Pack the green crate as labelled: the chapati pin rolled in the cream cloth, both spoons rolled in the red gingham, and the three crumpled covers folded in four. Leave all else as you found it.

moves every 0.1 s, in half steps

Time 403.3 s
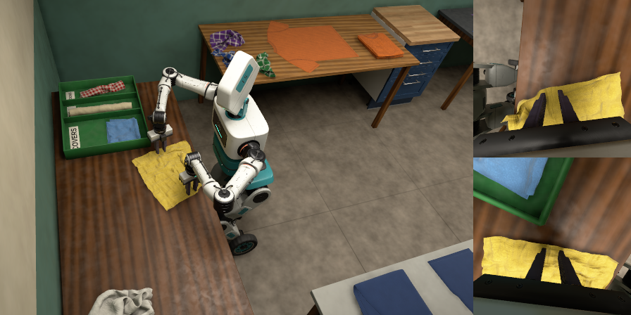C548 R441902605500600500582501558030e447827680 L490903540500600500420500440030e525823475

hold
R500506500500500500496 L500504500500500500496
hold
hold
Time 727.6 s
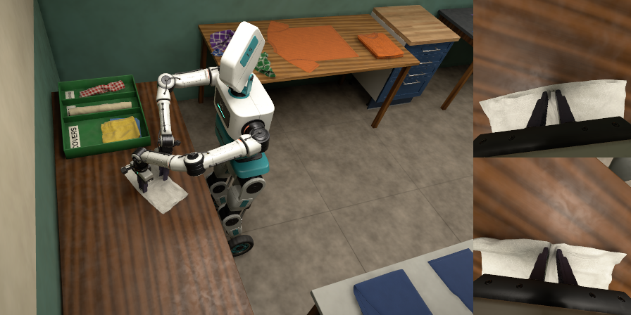C548 R451902560492599492568500427022e447801631 L428903539499600500432500573022e492809509

R500508500500500500495 L501508502502500499495
hold
hold
hold
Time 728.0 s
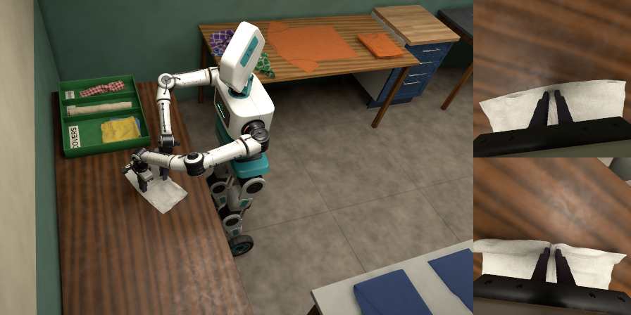C548 R451902560492599492568500427017e447801631 L428903539499600500432499573017e492809509

R500508500500500500495 L502508499499500498495
hold
hold
hold
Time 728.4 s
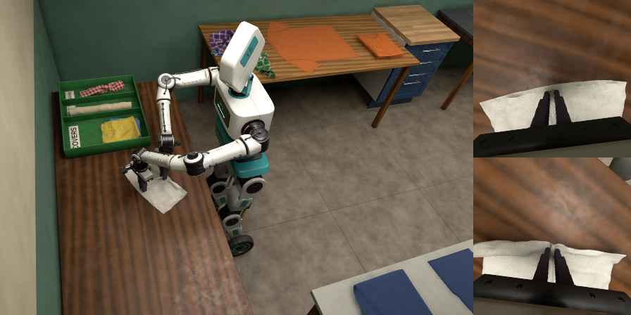C548 R450902560492599492568500427013e447801631 L428903539500600500432500573013e492809510

R501508502500498500496 L500508500502500499496
hold
hold
R501508502501500498500
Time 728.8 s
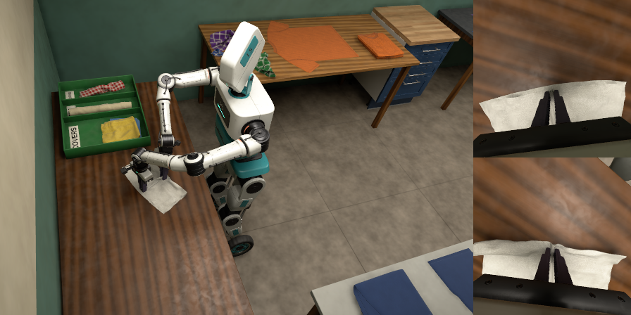C548 R450902560492599492569500427010e447801631 L428903539500600500432500573011e492810510

R501508502501500498496 L502508499500500500494
L502508499500500500494
L500508500500500500497
hold
L500508500499500498495
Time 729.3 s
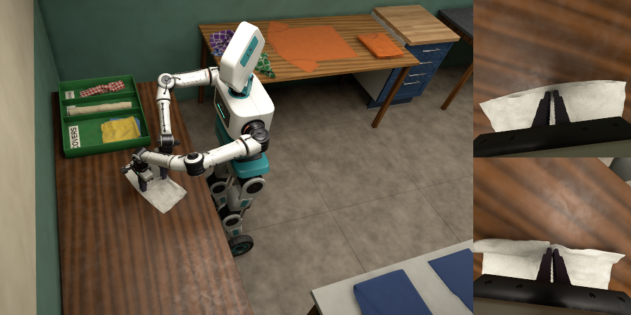C548 R450902560492599492569500427005e447801631 L428903539499600500432499573010e492809509

R501510502500500500490
hold
hold
L502508499502500499495
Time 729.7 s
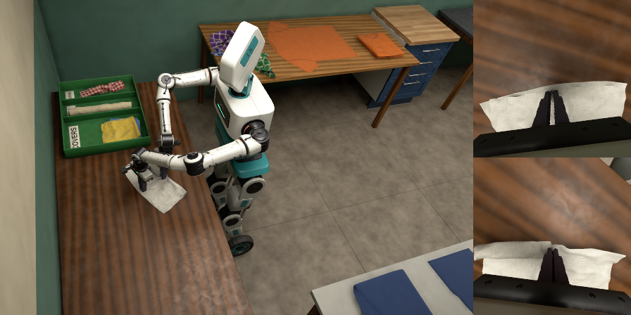C548 R450902560492599492569500427002e447801632 L428903539500600500432500573009e492809510

L502508499502500499495
hold
hold
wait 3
L502508499500500500510
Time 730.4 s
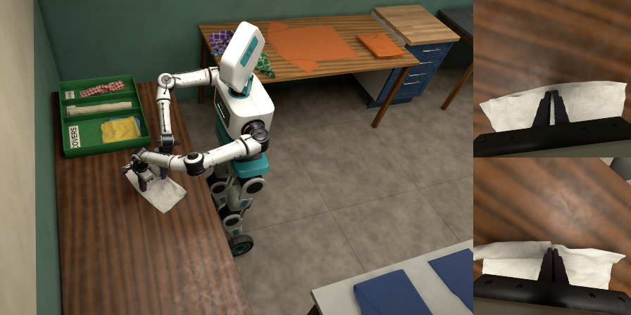C548 R450902560492599492569500427002e447801632 L428903539500600500432499573009e492810510

L502508499500500500508
hold
hold
hold
hold
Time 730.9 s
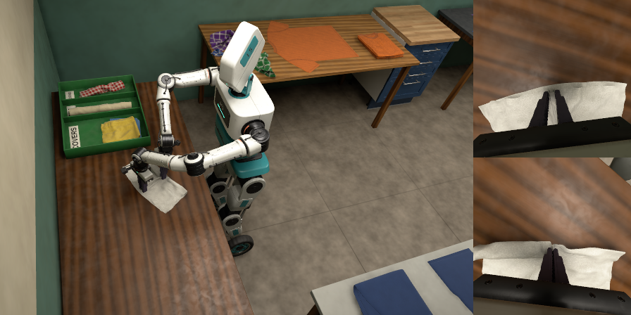C548 R450902560492599492569500427002e447801632 L428903539499600500432499573017e492809509

L502508499499500498508
hold
hold
hold
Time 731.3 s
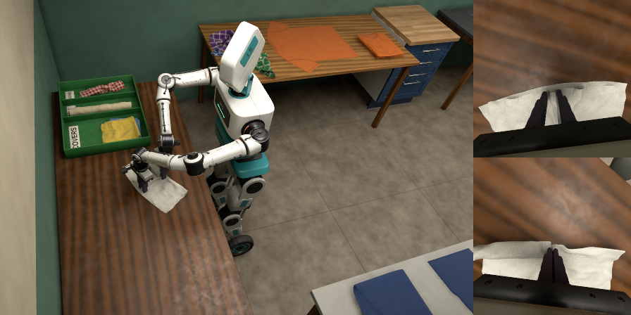C548 R450902560492599492569500427002e447801632 L428903539500600500432500573025e492809510

L502508499502500499508
hold
L501508498
hold
L501508498499500498508
